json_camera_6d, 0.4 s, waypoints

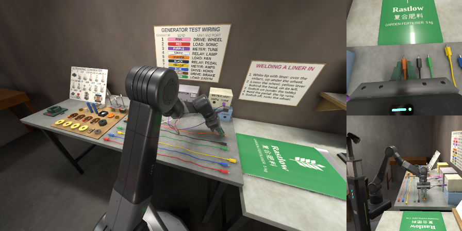R 280 103 661, 59 74 32, -25 55 -80, 15. Base. Head -42 34. Camera 500, 0 -82 -57
{"arm": {"position": [0.280, 0.103, 0.661], "rotation": [0.764, -0.392, -0.512, -0.254, 0.547, -0.797], "gripper": 0.015}, "base": [0.000, 0.000, 0.000], "head": [-0.739, 0.601]}

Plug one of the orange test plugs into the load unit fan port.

{"arm": {"position": [0.277, 0.030, 0.655], "rotation": [0.767, -0.610, -0.201, 0.228, 0.551, -0.803], "gripper": 0.000}, "base": [0.000, 0.000, 0.000], "head": [-0.738, 0.602]}
